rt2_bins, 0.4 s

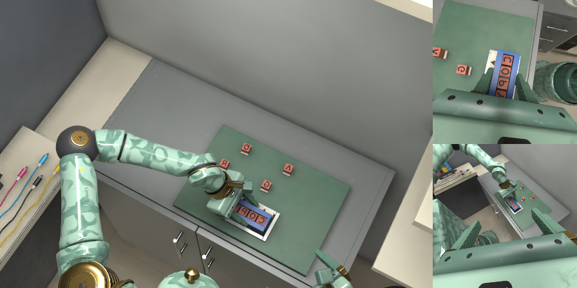R 334 -77 391, 30 70 -65, 94 -32 10, 110. L 477 126 76, 13 -55 -83, -99 -11 -8, 49. Base. Camera 72 -129 1470, 33 28 -90, 59 -81 -4

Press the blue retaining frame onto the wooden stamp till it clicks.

0 128 128 128 128 128 128 0 128 128 121 127 141 128 165 128 128 128
